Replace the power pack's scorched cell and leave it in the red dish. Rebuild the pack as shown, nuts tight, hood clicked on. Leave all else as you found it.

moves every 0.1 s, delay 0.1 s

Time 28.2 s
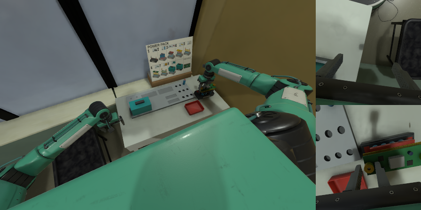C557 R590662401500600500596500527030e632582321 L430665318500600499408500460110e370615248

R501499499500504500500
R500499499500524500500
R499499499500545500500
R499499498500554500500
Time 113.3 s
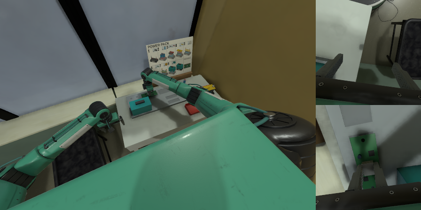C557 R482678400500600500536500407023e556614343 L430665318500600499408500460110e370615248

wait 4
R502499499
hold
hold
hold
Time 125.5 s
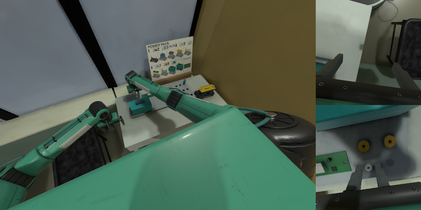C557 R455678395500600500407500464028e530615338 L430665318500600499408500460110e370615248

R542471504
R555474505
R563478506500501500500
R565480506
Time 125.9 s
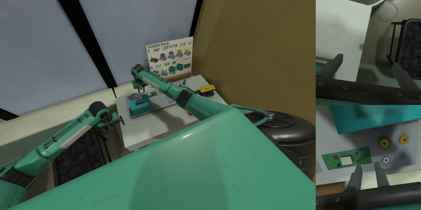C557 R474666397500600500407500464028e551618340 L430665318500600499408500460110e370615248

R565482506
R566484506
R566486506
R566487506e549491496
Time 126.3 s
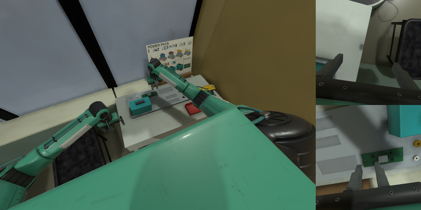C557 R502659400500600500406500465028e574618338 L430665318500600499408500460110e370615248

R566488505500501499500e549489494
R566488505
R565489506499501500500
R565490506
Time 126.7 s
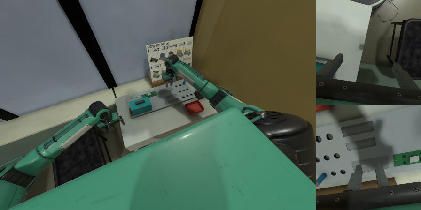C557 R530654403500600500406500466028e595613334 L430665318500600499408500460110e370615248

R565491505
R565492505
R565493506
R565494506
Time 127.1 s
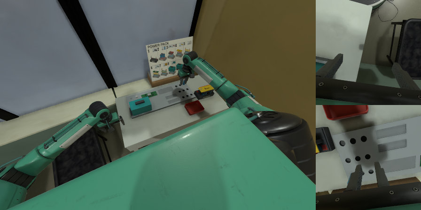C557 R562651406500600499406499466028e612605328 L430665318500600499408500460110e370615248

R565495505500501499500
R565496505
R565499505501501500500
R565502506
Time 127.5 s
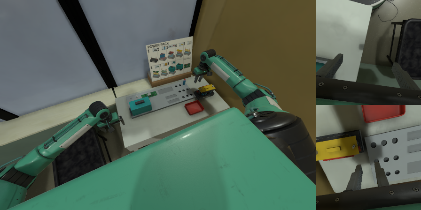C557 R590650409500600500406499467028e624597322 L430665318500600499408500460110e370615248

R564506505
R560511505
R548516504500501499500
R530519502
